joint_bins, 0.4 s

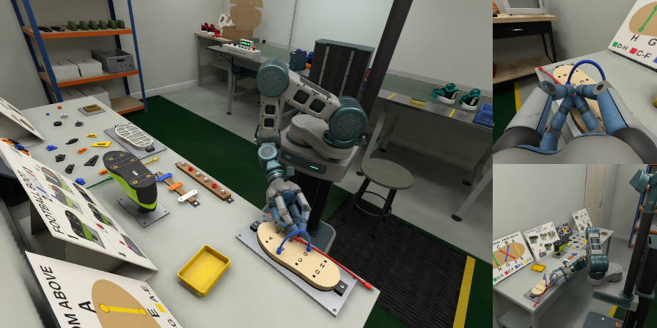R joints -58 122 60 133 -66 18 22, 476 162 61, 60 74 -31, 42 -62 -66, 3, tips 0 -13 157, 14 0 157, 0 9 156, -14 0 158. Torso joints 576. Base. Camera 982 288 609, -70 -43 -57, -56 82 7

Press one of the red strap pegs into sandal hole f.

128 128 128 128 128 128 128 20 128 128 128 128 128 128 128 131 129 128 128 128 128 128 128 128
